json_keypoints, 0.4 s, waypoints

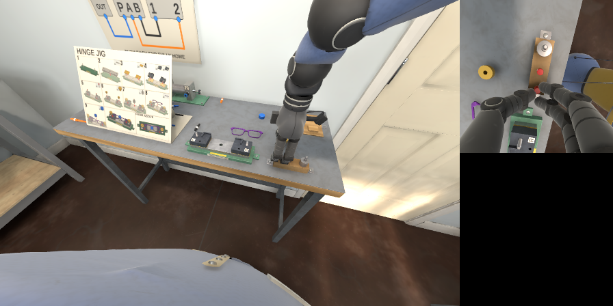R 493 4 51, 0 0 -100, -98 -22 0, 0, tips 0 -12 176, 15 13 179, -15 7 177. Base. Camera 127 26 427, 61 25 -75, 38 -93 0
{"arm": {"points": [492.1, 5.0, 171.1, 502.4, 6.6, 51.1, 482.9, 2.2, 51.1], "thumb": [0.0, -12.1, 176.3], "index": [15.2, 13.5, 178.8], "middle": [-15.2, 7.4, 177.0]}, "base": [0.0, 0.0, 0.000]}

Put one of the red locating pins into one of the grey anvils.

{"arm": {"points": [492.3, 5.8, 173.5, 502.6, 7.4, 53.6, 483.1, 3.0, 53.5], "thumb": [0.0, -5.4, 173.7], "index": [15.2, 4.7, 175.6], "middle": [-15.2, 5.4, 176.1]}, "base": [-0.2, 0.1, 0.000]}
